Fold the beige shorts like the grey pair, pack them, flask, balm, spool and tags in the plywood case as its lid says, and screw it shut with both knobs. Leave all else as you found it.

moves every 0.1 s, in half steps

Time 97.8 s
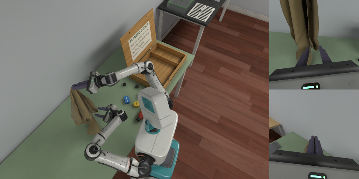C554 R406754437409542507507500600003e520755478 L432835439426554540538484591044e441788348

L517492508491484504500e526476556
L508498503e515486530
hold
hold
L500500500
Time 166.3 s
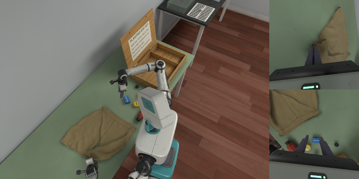C554 R472860495490599500474497597051e550798519 L419899367480582553471443577003e464814270

R494500496500498500500 L504500468500492500500 B500500486
R494500496 L503500472499494498500 B500500488
R491500495500498500500 L503500477499496498500 B500500491
R489500494 L502500480500496500500 B500500494
R491500493500498500500 L502500484500496500500 B500500497
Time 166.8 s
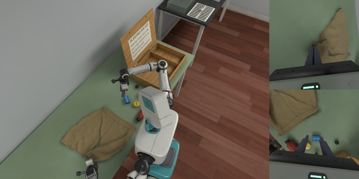C554 R475860497490599500477498597051e553797518 L419899365480583552470444577003e466814268

R491500495500496500500 L501500487
R491500495 L502500490500498500500
R494500496 L501500493
R497500497
hold
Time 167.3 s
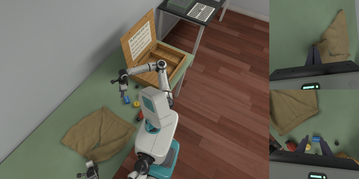C554 R473860495490599500475498597051e551797518 L419899363479583552469444576003e468814267

hold
R508502479500496500500
R518502455499492498500
R525504437501490497500
R530508422501486497500
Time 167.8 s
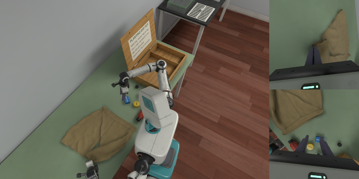C554 R476860487491600500470497595051e551796518 L419899363479583552469444577003e468814267

R533510414499484498500
R536514411499482498500
R535516413498482496500e471486493
R534518418498482496500e465482489
R532520423500482496500
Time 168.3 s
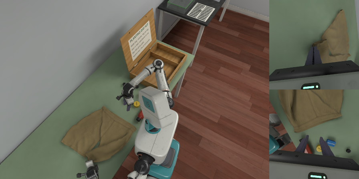C554 R486864463493600499455498589051e544793516 L419899363479583552469444577003e468814267

R530522428498482496500
R526524434498482496500
R525524441499482498500
R524524449499482498500
R522526456498482496500
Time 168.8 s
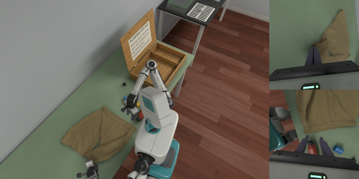C554 R494871445496600499440498580051e530791512 L419899363479583552469444577003e468814267

R520528461498484496500
R519528468499486498500e463502481
R518530471501486497500e461500480
R517536473502486499500
R514540477500488500500
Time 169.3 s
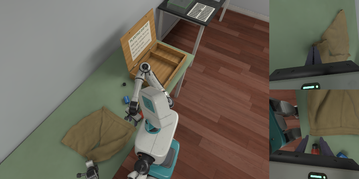C554 R499880436498600499429499570051e519792507 L419899363479583552469444577003e468814267

R514542481499490498500
R511542485501490497500
R508540488502490499500
R506532493500492500500
R506524498500494500500
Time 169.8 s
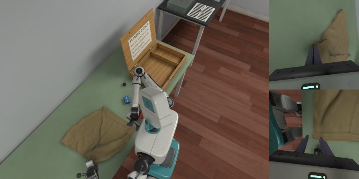C554 R502891432500600500422500563051e511799503 L419899363479583552469444577003e468814267

R502512499
hold
hold
hold
R500508500
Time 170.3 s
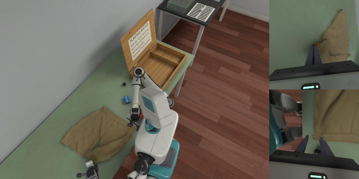C554 R502892432500600500422500562051e510800503 L419899363479583552469444577003e468814267

R499516498
R499524498e491512493
R499530498e489514494
R500532500
R500532500500498500500
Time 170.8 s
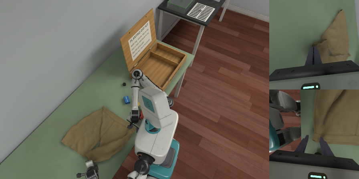C554 R502899432500600500422500562051e508804501 L419898363479583552469444576003e468814267

R499526498
R499518498
R500510500
hold
R500500500
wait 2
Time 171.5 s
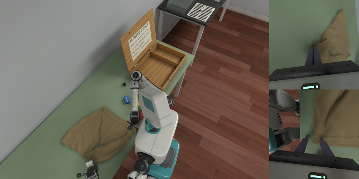C554 R502904432500600500421500562050e506807501 L419899363479583552469444577003e468814267

R500502500
hold
R500504500
R500504500499500498490
hold
hold
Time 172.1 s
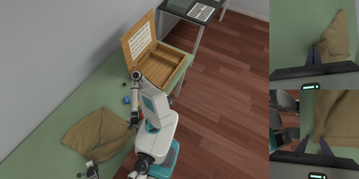C554 R502904432500600500421500562050e506807501 L419899363479583552469444577003e468814267

hold
hold
R502504499
R502504499500500500489
hold
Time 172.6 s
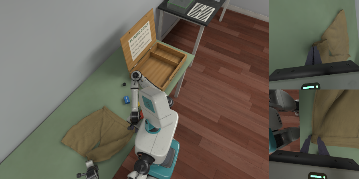C554 R501904432499600500421499561030e506807501 L419899363479583552469444577003e468814267

R502504499499500498490
hold
hold
hold
R502504499499500498490
hold
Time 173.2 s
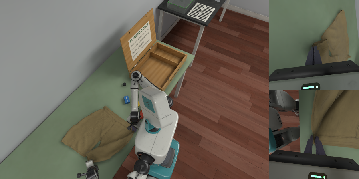C554 R501904432500600500421500561013e506807501 L419899363479583552469444577003e468814267

R502504499500500500497
hold
hold
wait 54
L500498500
R503500501 L500496500500498500500
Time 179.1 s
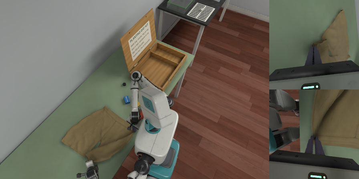C554 R501904432500600501421499561008e506807501 L419898363479583552468444576003e468814267

R501496502 L500490500500496500500
R497488503499500498495 L500480500499492498500
R490478507 L500470500497488499500
R484468509 L500458500497488499500
R481460512500498500500 L500448500499488498500
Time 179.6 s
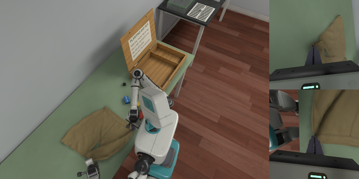C554 R499898433500600500421500561003e508804502 L419890363475584549461445574003e469813266

R478456516 L501440502498488496500
R477454518 L501436502497488497500
R474452520 L501436502497488499500
R473454518499498498500 L501438502499488498500
R473458518 L501442502499488498500
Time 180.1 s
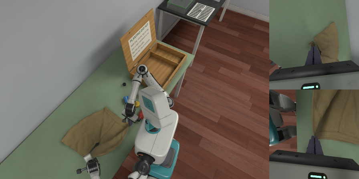C554 R493886438501600500420501560003e516796506 L420874363472585545452447570003e470811265

R474462520500498500500e520478507 L499446503500488500500
R474466520e517480504 L495450504500488500500
R474468520500498500500e514488503 L493452505501488502500
R470470522e515488504 L491454508503488501500
R466470523500498500500 L487452510503488501500
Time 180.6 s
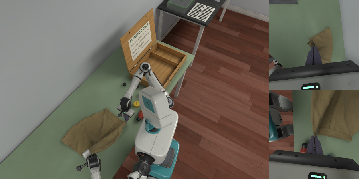C554 R484875444501600499419501559003e521792508 L418859365466584541444446563003e468809267

R465470524501498502500 L482454510501490502500
R465470526501498502500 L481456511501490502500e482478514
R464472527 L479454511503488501500e483474516
R462472527502498499500 L478454514503488501500
R464474527502496499500 L477460512501488502500
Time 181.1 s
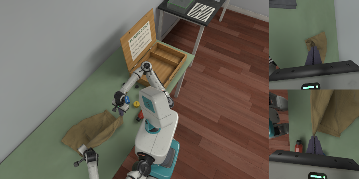C554 R474867451501600499418501557003e522790508 L412846368460583539438445556003e463803271

R465478524 L479464511502490504500
R471484519 L482470510502492504500
R480488515 L488478507503494501500
R489494509 L493488503
hold
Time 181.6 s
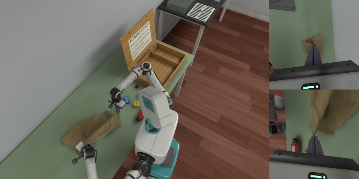C554 R468864455501600500417501556003e522789507 L409840370457582537436443552003e460800275

L500500500
R500500500500498500500
hold
hold
hold
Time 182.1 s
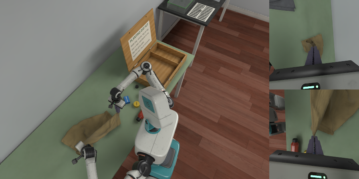C554 R468864455501600500417501556003e522789507 L409840370457582537436443552003e460800275

hold
hold
hold
hold
hold
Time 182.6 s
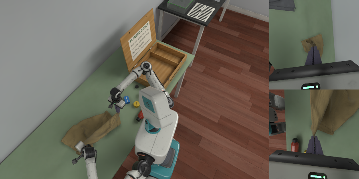C554 R468864455501600500417501556003e522789507 L409840370457582537436443552003e460800275

R496506502500502500500 L492506506498500501500
R490512507 L483516512
R484520509500504500500 L473524518497498499500
R481524511501506502500 L466530523496498500500
R477526512501506502500 L462534527496500500500
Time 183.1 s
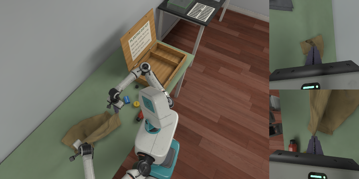C554 R464869458500600500419500559003e520791507 L402846375458584534435445553003e455799280

R476528515500506500500 L460538528496500500500
R476530515500506500500 L458540529496498502500
R476530515501506502500 L457540532496498502500e471496543
R477528512501506502500 L457540532496500500500
R477528512501506502500e489508496 L456540530496500500500
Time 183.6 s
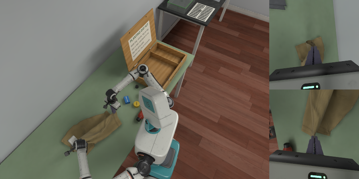C554 R458876461500600500422500563003e516796506 L391857382458585531435448555003e446799291

R476528515501506502500e489504494 L456544530496498502500
R476528515500506500500e487512495 L457544532496498502500
R478528514500506500500 L457546532496498500500
R477526512500506500500 L454548530
R476526515500506500500 L454548530498500501500
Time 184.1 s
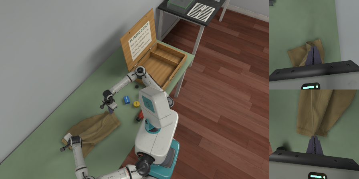C554 R452884465501600500426501568003e513799504 L379870391458587527434451556003e439802305

R476526515501506502500 L454546530496500500500
R478528514501506502500 L457546532496498500500
R478526514500506500500 L459548531496498502500
R477526512500506500500 L458550529496500502500
R477528512 L458548529498500501500
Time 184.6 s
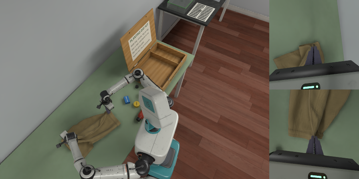C554 R444892469500600500430500572003e509804502 L366885400459588523433454558003e434810322

R480528513501504502500 L458548529498498501500
R480526513 L460550528
R481526511501504502500 L461548525498500501500
R482524510500504500500 L465542524498500501500
R485518511500504500500 L473532518
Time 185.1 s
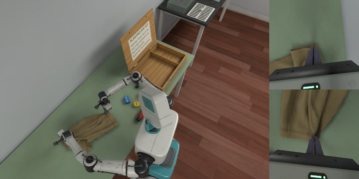C554 R439899472500600500433500574003e505808500 L356897407460589521433455559003e435820341

R490514507 L479524511
R494508502 L487514506
hold
hold
hold
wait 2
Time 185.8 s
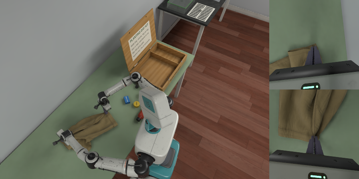C554 R438901473500600500433500575003e504810499 L353900409459589521433455559003e436823346

L499502498497500499525
hold
hold
hold
hold
